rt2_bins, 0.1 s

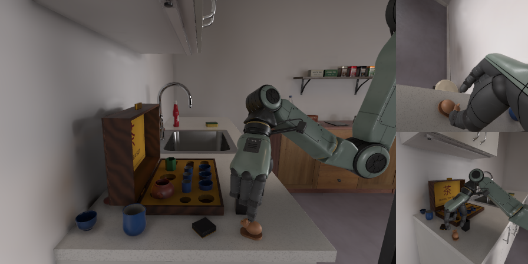R 509 158 76, 0 0 -100, 43 90 0, 27, tips 19 24 148, 20 88 150, 8 52 89, -14 48 80. Base. Camera 628 582 354, 3 -97 -23, -100 -3 0

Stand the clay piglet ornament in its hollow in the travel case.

0 128 128 125 128 128 128 195 128 128 128 128 128 128 128 128 128 128 128 128 128 128 128
